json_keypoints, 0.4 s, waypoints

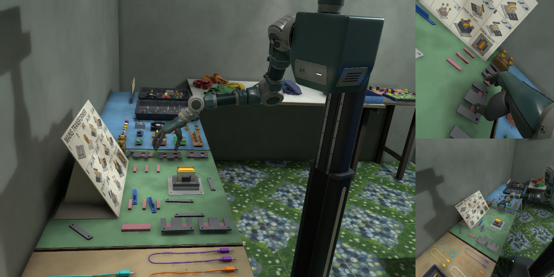R 320 -515 47, 0 -1 -100, 96 -27 1, 72, tips 21 25 124, 22 111 122, 3 112 125, -13 111 120, -30 109 99. Base. Camera 897 803 644, -47 -81 -35, -88 48 7
{"arm": {"points": [320.0, -514.7, 167.5, 276.3, -503.3, 47.2, 364.6, -527.6, 47.7], "thumb": [20.9, 24.8, 124.3], "index": [21.7, 110.8, 122.2], "middle": [3.2, 112.0, 124.8], "ring": [-13.2, 111.4, 120.0], "little": [-30.2, 108.7, 99.5]}, "base": [0.0, 0.0, 0.000]}

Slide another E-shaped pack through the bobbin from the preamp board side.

{"arm": {"points": [321.7, -514.2, 166.6, 277.8, -502.8, 46.4, 366.0, -527.1, 46.7], "thumb": [20.9, 24.4, 123.9], "index": [21.8, 112.9, 121.1], "middle": [3.3, 111.8, 124.8], "little": [-30.6, 110.3, 98.1]}, "base": [0.2, 0.0, 0.000]}
